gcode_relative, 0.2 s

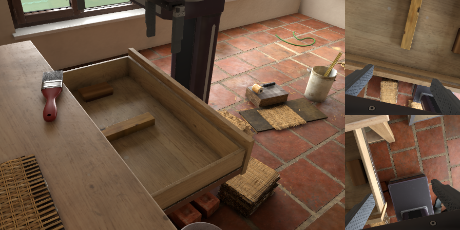R 407 1 268, 0 0 -100, 0 -100 0, 110. L 326 432 269, 0 0 -100, 0 -100 0, 110. Camera 767 1078 599, -49 -64 -60, -82 57 5

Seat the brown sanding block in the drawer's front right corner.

T1 G91 G1 X0.3 Y0.3 Z0.3
T2 G91 G1 X0.1 Y0.3 Z-0.1 A0.0 B0.0 C0.0 S77.0
